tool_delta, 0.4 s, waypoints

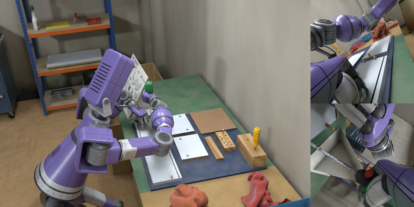R -77 977 1858, 31 7 95, -95 2 31, 0, tips 16 44 120, 21 56 120, 7 49 122, -12 54 119. L -143 1120 1709, 18 94 -30, -67 34 66, 0, tips 21 -44 80, 20 -44 123, 6 -44 74, -10 -40 66. Base. Camera 1999, -3 49 87, 100 6 0

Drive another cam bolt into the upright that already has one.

R509499501500500499500t504535478i499486495m499492496r500497499 L500504508499501500500t500501500i500510496m500500500r500500500 B500500500
